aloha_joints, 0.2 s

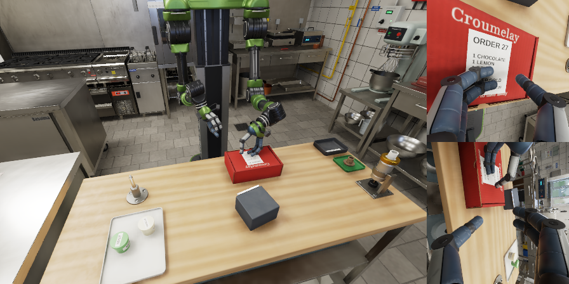R joints -7 -5 129 14 -104 -4, 534 -107 161, 81 35 -47, 50 0 86, 50, tips 0 -34 145, 12 33 147, -12 33 146. L joints -5 16 90 62 -74 94, 641 22 87, 37 -40 -84, 4 -89 45, 33, tips 0 39 146, 12 -15 143, -12 -7 140. Torso joints 640. Base. Camera 1319 -283 672, -80 16 -58, 20 98 -1
[-0.095, 0.271, 1.563, 1.090, -1.285, 1.641, 0.26, 0.000, 0.039, 0.146, 0.012, -0.015, 0.143, -0.012, -0.007, 0.140, -0.118, -0.085, 2.257, 0.239, -1.822, -0.061, 0.39, 0.000, -0.034, 0.145, 0.012, 0.033, 0.147, -0.012, 0.033, 0.146, 0.640, 0.000, 0.000, 0.000]

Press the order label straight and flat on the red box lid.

[-0.049, 0.247, 1.702, 1.085, -1.378, 1.726, 0.51, 0.000, 0.034, 0.146, 0.012, -0.033, 0.147, -0.012, -0.067, 0.144, -0.119, -0.083, 2.256, 0.238, -1.823, -0.061, 0.40, 0.000, -0.034, 0.145, 0.012, 0.033, 0.146, -0.012, 0.033, 0.146, 0.640, 0.000, 0.000, 0.000]
